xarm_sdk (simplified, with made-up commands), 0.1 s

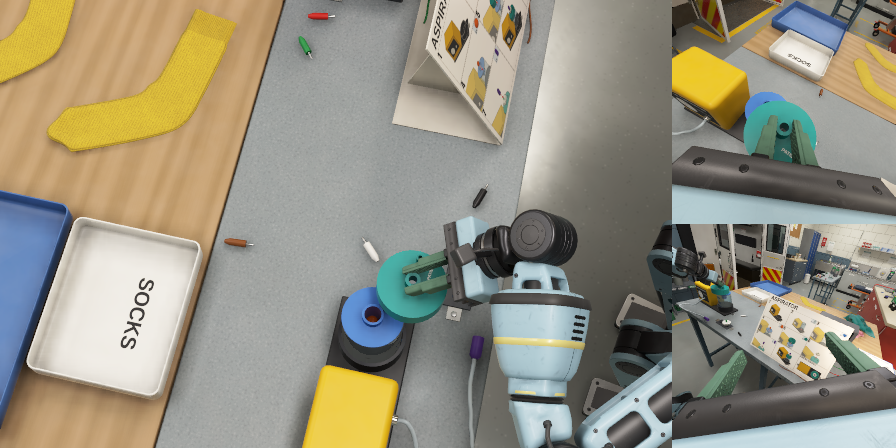R 308 -340 374, 72 63 -29, 69 -61 39, 110. L 496 360 213, 67 39 -63, 51 -86 1, 19. Base. Camera 381 831 1638, 16 -33 -93, -90 -43 -1
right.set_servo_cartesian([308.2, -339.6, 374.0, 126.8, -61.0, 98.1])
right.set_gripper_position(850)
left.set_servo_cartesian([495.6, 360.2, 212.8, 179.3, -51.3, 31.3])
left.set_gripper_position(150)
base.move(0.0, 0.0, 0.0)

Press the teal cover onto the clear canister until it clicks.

right.set_servo_cartesian([308.3, -339.7, 373.9, 126.8, -61.0, 98.1])
left.set_servo_cartesian([477.9, 374.8, 210.9, 180.0, -50.8, 35.3])
left.set_gripper_position(90)
base.move(-0.2, -0.2, 0.0)
